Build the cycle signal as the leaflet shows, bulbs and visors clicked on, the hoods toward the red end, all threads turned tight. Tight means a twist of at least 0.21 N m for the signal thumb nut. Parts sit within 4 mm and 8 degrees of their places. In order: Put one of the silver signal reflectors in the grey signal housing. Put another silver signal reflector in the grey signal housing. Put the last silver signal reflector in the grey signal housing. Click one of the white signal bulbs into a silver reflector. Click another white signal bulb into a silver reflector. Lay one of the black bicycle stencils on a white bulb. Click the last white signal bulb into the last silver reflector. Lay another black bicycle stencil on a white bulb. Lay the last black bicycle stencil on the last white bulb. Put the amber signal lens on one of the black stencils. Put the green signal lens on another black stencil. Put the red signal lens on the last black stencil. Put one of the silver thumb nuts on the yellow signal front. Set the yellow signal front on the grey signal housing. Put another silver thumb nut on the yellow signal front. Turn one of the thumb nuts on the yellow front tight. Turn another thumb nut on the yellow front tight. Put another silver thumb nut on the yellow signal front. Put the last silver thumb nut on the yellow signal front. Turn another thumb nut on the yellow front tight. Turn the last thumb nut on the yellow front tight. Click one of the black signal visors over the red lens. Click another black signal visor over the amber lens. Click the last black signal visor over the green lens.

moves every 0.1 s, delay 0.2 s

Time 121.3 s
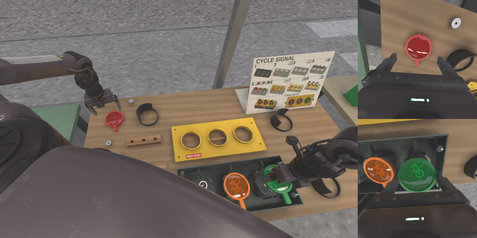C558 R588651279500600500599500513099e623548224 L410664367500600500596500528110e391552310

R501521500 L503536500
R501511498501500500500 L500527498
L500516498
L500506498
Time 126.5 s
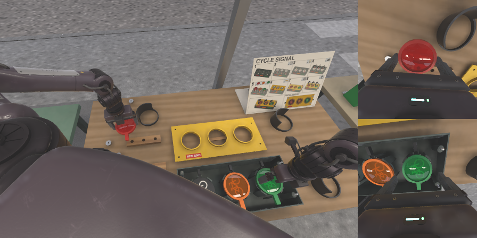C558 R588653279500600500599500512110e623549223 L438667343500600500597500523099e390553308

L543490463e514502519
L542490463500502500500e518501522
L543489464
L543490463499502500500
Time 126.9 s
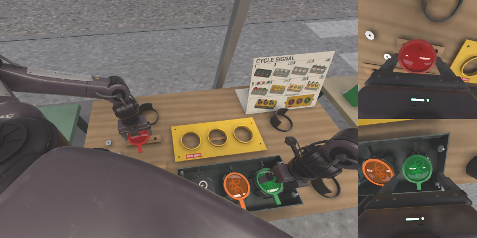C558 R588653279500600500599500512110e623549223 L457663327500600500598500521099e395553315

L542490463
L542490464500502500500
L543490464
R500499499 L542490463500501499500e559508527
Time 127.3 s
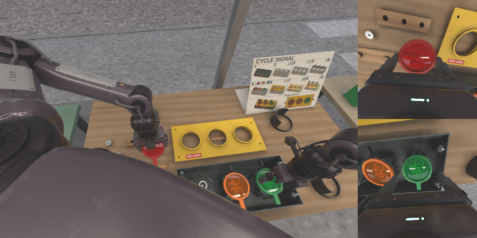C558 R588653279500600500599500512110e623549223 L476658311500600500598500518099e411558327

L542490463500502499500e565506523
L543489463e575501518
L543489462499501500500e583489511
L542491463500502500500e584482502
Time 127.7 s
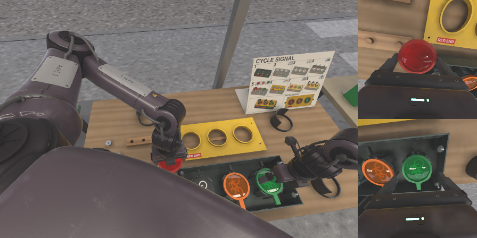C558 R588653279500600500599500512110e623549223 L495654294500600500599500515099e441560337

L542493463500502500500e578485492
L541500463e571489484
L537511467500502500500e559502479
L528520475e540513481
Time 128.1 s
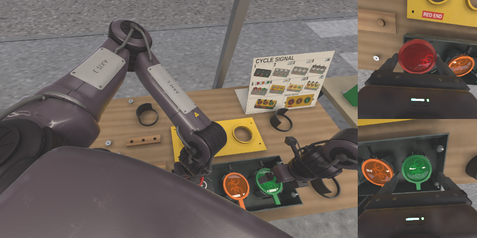C558 R588653279500600500599501512110e622549223 L513652278500600500599500514099e476554334

L513525487
L502521497
L497510500
hold
